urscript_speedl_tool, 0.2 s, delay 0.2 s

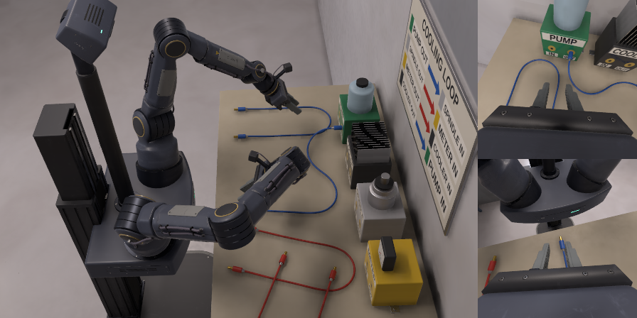R -66 1279 1089, -67 73 14, 18 -2 98, 30. L 118 1250 1444, 64 76 9, 14 0 -99, 32. Base. Camera 1386, -5 72 69, 100 6 0

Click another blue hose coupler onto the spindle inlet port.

speedl(in_tool([-0.021, 0.017, 0.023, 0.11, -0.02, -0.08]), a=5) # right
rq_move(185) # right
speedl(in_tool([0.000, 0.000, 0.000, 0.00, 0.00, 0.00]), a=5) # left
rq_move(180) # left
set_base([0.000, 0.000, 0.00])
